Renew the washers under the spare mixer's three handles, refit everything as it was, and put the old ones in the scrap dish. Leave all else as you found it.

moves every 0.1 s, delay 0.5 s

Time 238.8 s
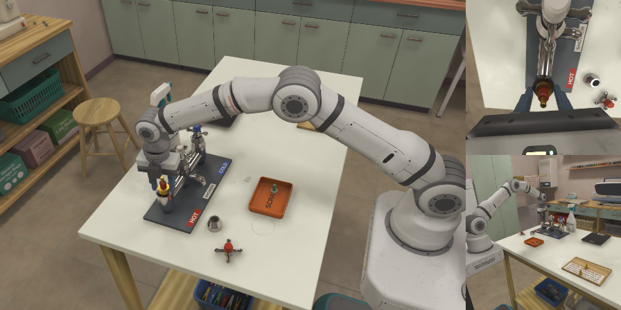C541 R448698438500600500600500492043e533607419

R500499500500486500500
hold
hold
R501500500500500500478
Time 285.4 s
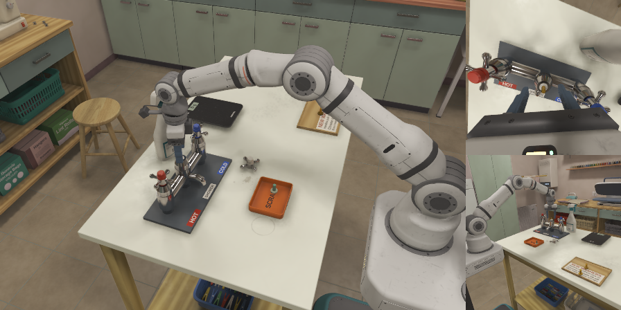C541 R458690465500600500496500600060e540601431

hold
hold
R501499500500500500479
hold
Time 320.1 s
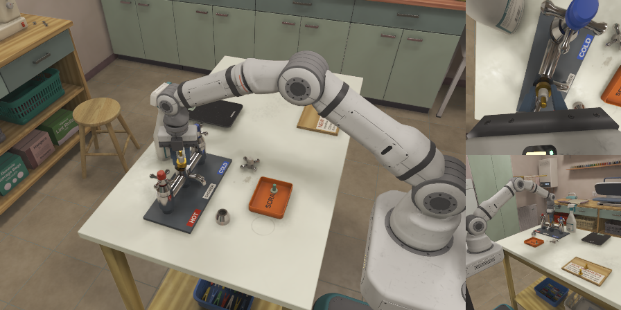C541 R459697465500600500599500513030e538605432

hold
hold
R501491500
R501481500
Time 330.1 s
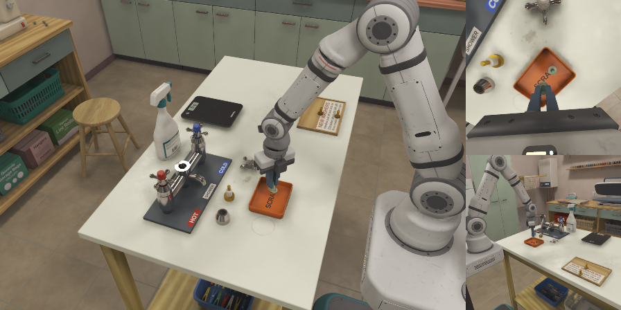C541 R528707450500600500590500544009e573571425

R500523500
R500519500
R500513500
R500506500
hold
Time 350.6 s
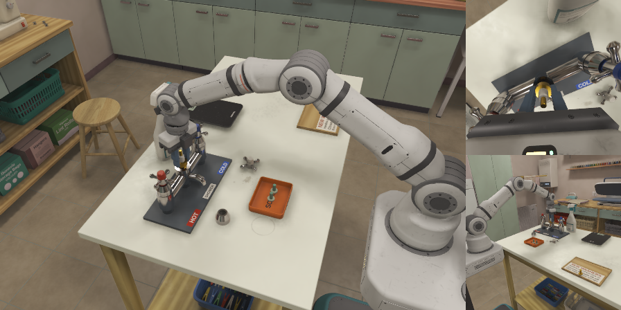C541 R459697465500600500568500574030e538604432

R500500499499553500500
R500500499499558500500
R500500499499558501500
R500500499499558501500
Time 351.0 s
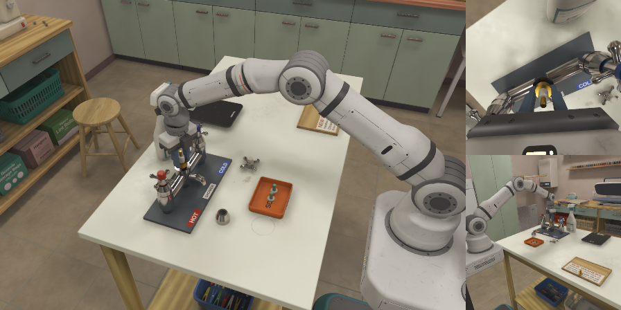C541 R458698465500600500572500570030e538604432

R500500499499559501500
R500500499499559501500
R500500499499559501500
R499500499499558501500
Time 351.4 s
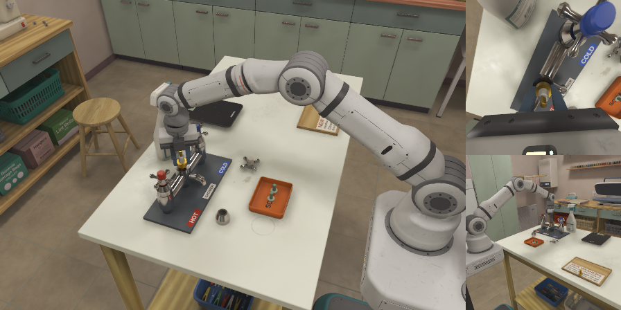C541 R459698465501600501600499507030e538605432

R499500499500558502500
R499500500500559502500
R499500500500559502500
R499500500500559501500
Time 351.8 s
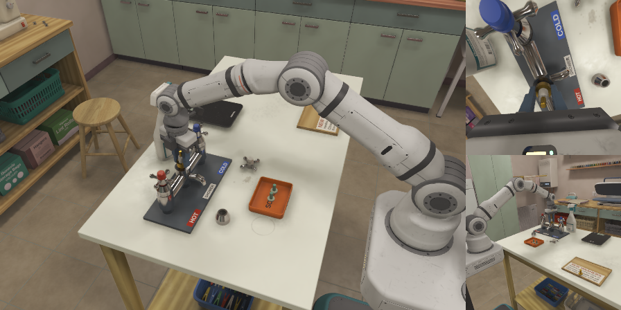C541 R459698465501600500572499431030e538605432

R499500500500558501500
R499500500501558501500
R499500500501559501500
R500500500501559501500
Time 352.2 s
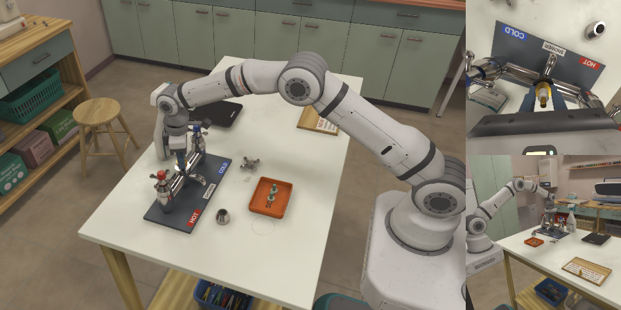C541 R459698465501600500497500400030e538605432

R500500500501558501500
R500500500501558501500
R500500501501559501500
R500500501501559501500
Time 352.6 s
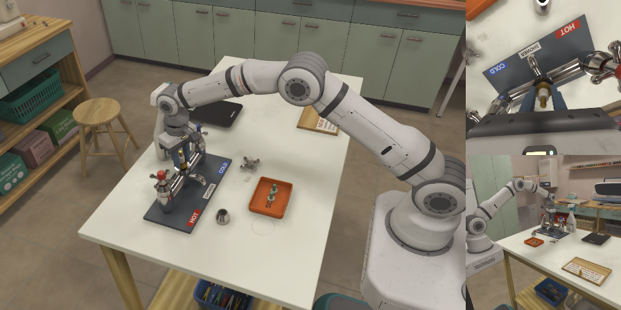C541 R459698465501600499424500435030e538605432

R500500500501559500500
R500500500500558500500
R500500500500557500500
R501500500500549500500
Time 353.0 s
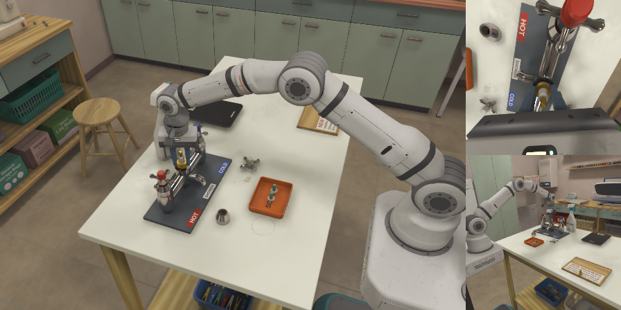C541 R459698465501600499401501513030e538605432

R501500500500538500500
R501500500500522500500
hold
hold
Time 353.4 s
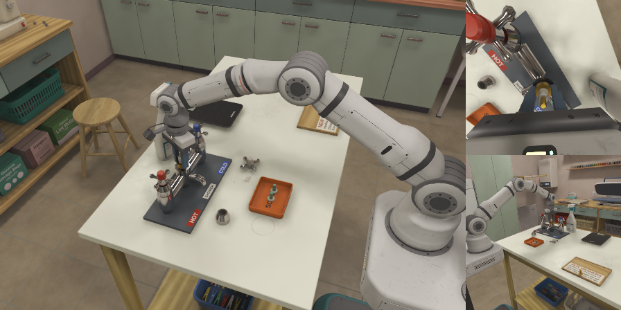C541 R458698465500600499443501582030e538605432

hold
R501500500500499500513
hold
hold
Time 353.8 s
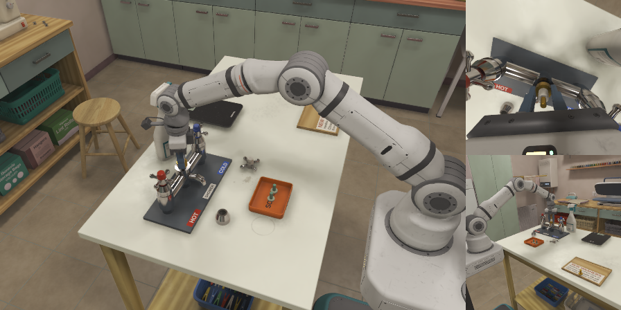C541 R458698465500600500494500600030e538605432

hold
R500499500500493500500
R500499500500480500500
R500500500501465500500
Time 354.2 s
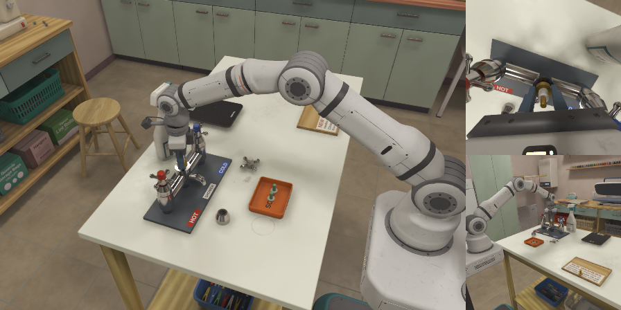C541 R459698465500600499495501600036e538605432

R500500500501452500500
R500500499500445500500
R500499500500442500500
R500500500500441500500
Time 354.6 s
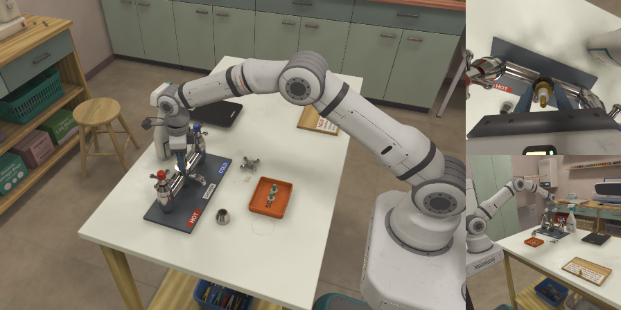C541 R459698465500600499488501599043e538605432

R500500500500441500500
R500500500500442500500
R501499500501442500500
R501499500501442500500
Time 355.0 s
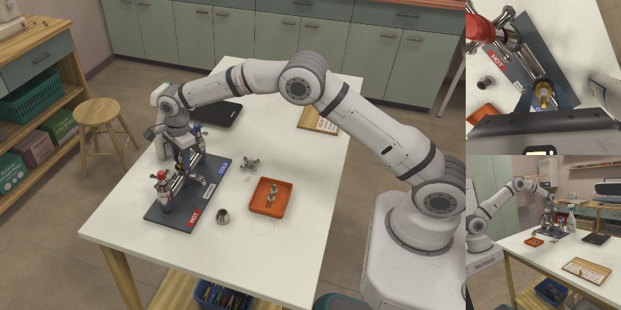C541 R459698465500600500428500569043e538605432

R500500500500441500500
R500500500500441499500
R500500500501442499500
R500499499501442500500
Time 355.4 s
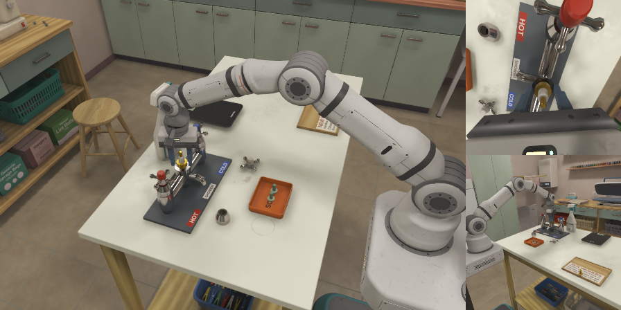C541 R458698465500600500400500493043e538605432

R500500500500441500500
R500500501500441500500
R500500500500442500500
R501499499500442500500
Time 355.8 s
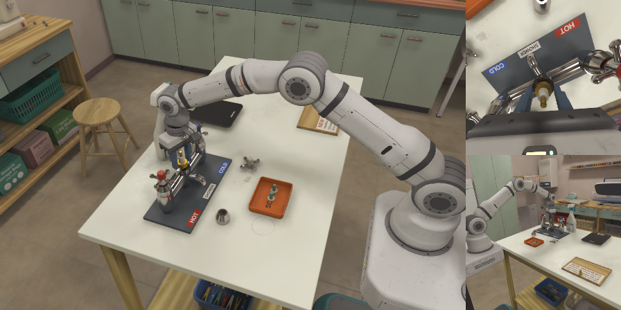C541 R459698465500600500439500421043e538605432

R501499500501442500500
R500500501501441500500
R500500500500441500500
R500500499500442500500
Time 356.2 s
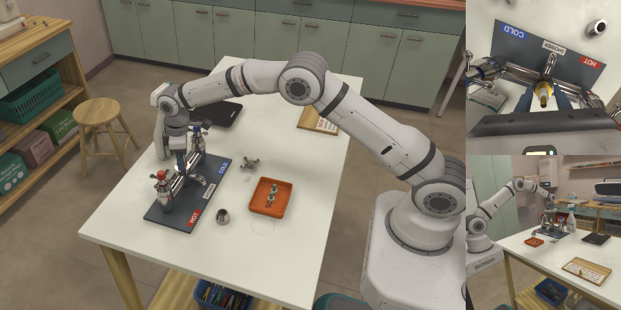C541 R458698465500600500518500402043e538605432

R500499500501442500500
R500499500501441500500
R500500500500441500500
R501500500500447500500
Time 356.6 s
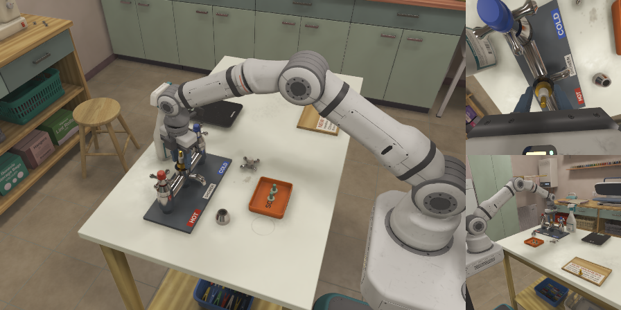C541 R458698465500600500585500447043e538605432

R501500500500456500500
R500499500500471500500
R500500500500486500500
hold
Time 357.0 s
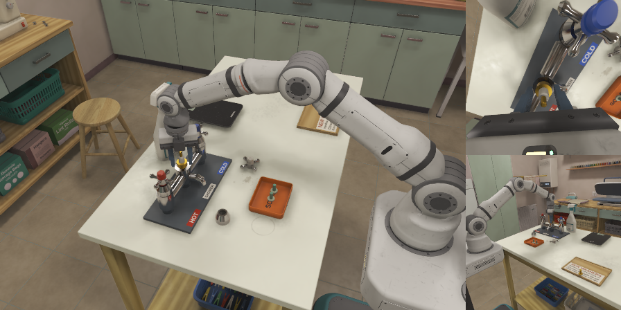C541 R458698465500600500596500527043e538605432

hold
R500499500500501500478
hold
hold
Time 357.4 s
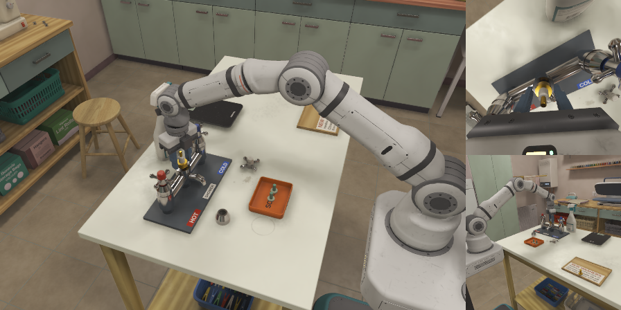C541 R458698465500600500568500573043e538605432

hold
hold
hold
R500500500500507500500
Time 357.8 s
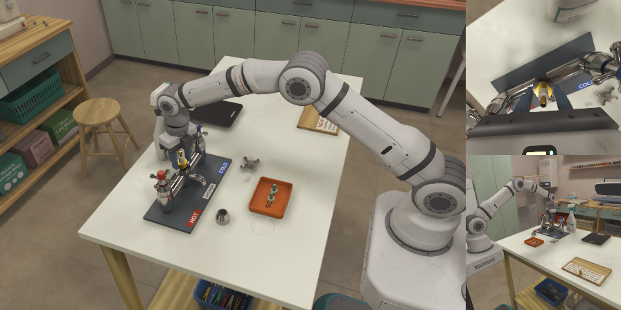C541 R459698465500600500567500574042e538605432

R500500500500520500500
R500500500500535500500
R500500500500548500500
R500500499500555500500
